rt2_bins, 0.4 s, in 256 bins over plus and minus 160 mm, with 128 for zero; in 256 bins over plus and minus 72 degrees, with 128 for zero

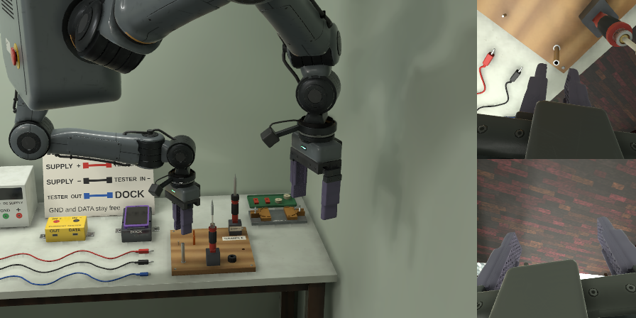R 350 -404 410, 0 0 -100, 0 -100 0, 94. L 307 143 118, 0 0 -100, 16 -99 0, 24. Base. Camera -292 -1397 948, 41 84 -36, 90 -44 0

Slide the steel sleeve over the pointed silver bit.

0 128 128 128 128 128 128 0 127 129 113 128 128 128 189 128 128 128
